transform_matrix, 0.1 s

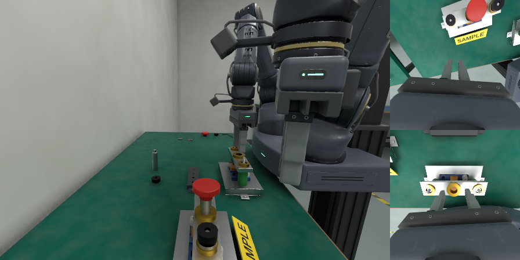R 279 113 122, 0 0 -100, 9 -100 0, 48. L 302 487 217, 0 0 -100, -35 -94 0, 15. Base. Camera 413 696 314, 2 -97 -23, -100 -2 1
right matrix: 0.996 0.089 0.000 0.279 0.089 -0.996 0.002 0.113 0.000 -0.002 -1.000 0.122; gripper: 0.048
left matrix: 0.936 -0.353 -0.001 0.302 -0.353 -0.936 0.000 0.487 -0.001 0.000 -1.000 0.217; gripper: 0.015
base: 0.000 0.000 0.000

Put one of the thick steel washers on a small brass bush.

right matrix: 0.996 0.087 -0.002 0.293 0.087 -0.996 0.000 0.077 -0.002 0.000 -1.000 0.141
left matrix: 0.936 -0.353 -0.001 0.302 -0.353 -0.936 0.002 0.486 -0.002 -0.002 -1.000 0.217
